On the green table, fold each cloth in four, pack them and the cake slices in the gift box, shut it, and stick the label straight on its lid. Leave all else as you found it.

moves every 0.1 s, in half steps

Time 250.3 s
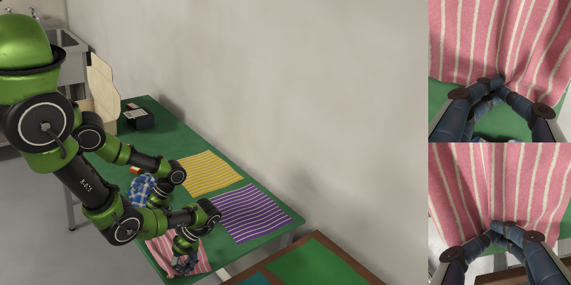C531 R499763474503600502588496548000t500493644i512496645m488500646e455669429 L470763524504600502418504443000t500502643i512497646m488502645e416656510

R497504500
hold
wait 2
R499498499501498499500 L496498498
R497492497503498497500 L496492498503500497500
R497484497504500496500 L496484498504500496500
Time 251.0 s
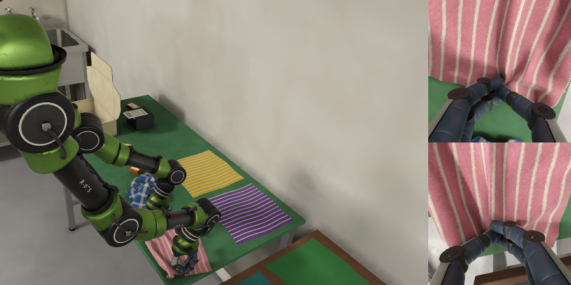C531 R499762474504600503587495548000t500493644i512496645m488500646e454669428 L470763524504600503418505443000t500502643i512497646m488502645e415657509

R496476498507500493500 L494474497507502493500
R496472498508500490500 L496468498507502493500
R496470498508500490500 L494468497508500490500i500522487
R497470497508500490500 L496468498508500490500
R499470499506500492500 L496472498506500492500t500477485
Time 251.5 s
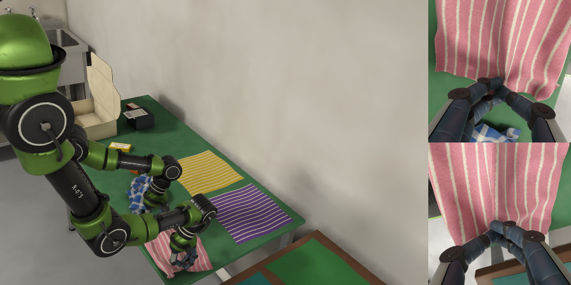C531 R499757474510599508587487548000t500493644i512496645m488500646e448673423 L470756524510599508418513444000t500502643i512497647m488502645e403666505

R499474499506500492500 L499474499506500492500
R497480500 L499480499
R497488500
L497494500501500499500
L497498500
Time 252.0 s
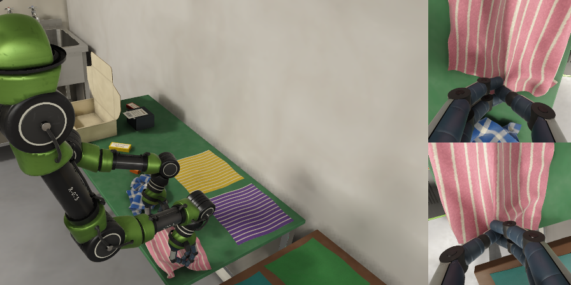C531 R499753474513599510587484547000t500493644i512496645m488500646e445674420 L470753523513599510419517444000t500502643i512497647m488502645e399668503

hold
hold
R499486499503498494500 L497488500504502496500
R499472499506498489500 L496474498508504490500
R497454497511498482500 L494454497513506485500
R497440497515496478500 L494438497516508480500
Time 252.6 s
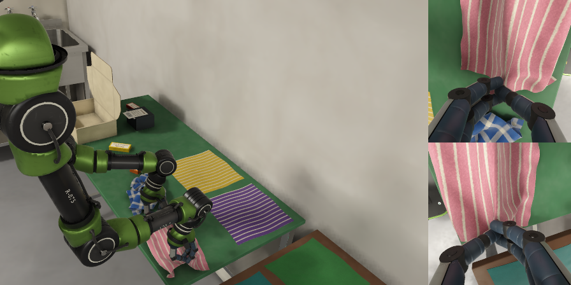C531 R499749474519597514585476547000t500493644i512496645m488500646e442675417 L470748524519597515419524447000t500502643i512497647m488502645e394670501

R496430498517496474500 L493430498519508477500
R496426498517496474500 L493428498519508477500
R494426497517500477500 L496428498519506480500
R494428497516502480500 L500428500518506481500
R494428497516504480500 L501426501518504481500
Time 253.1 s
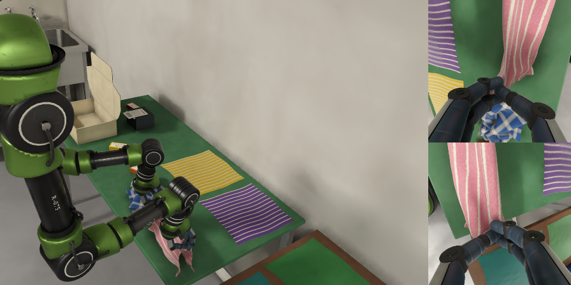C531 R499733474535590526578456544000t500493644i512496645m488500646e431677408 L470733524535590526421543456000t500502643i512497646m488502645e381675496

R493430495518504481500 L501428501518506481500
R488438492519510485500 L504440502519510485500
R485450489519516491500 L508452503519516491500
R478462485520522498500 L515464505520522498500
R471472483520526504500 L524470505520526504500
